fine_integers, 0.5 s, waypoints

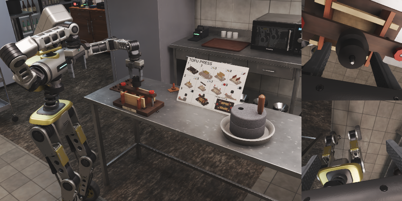R 302 -157 1260, 0 0 -100, 0 -100 0, 110. L 434 282 1052, -1 0 -100, 95 -30 0, 66. Base. Camera 1059 -1357 1760, -28 85 -45, 96 28 -6
30235,-15712,125982,31410,-2,2,11000,43436,28245,105179,-25290,-18602,74,6607,0,0,0

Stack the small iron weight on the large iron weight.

30225,-15724,125985,31411,-1,4,11000,41448,30596,111309,-25293,-18620,49,6607,6,-6,-3
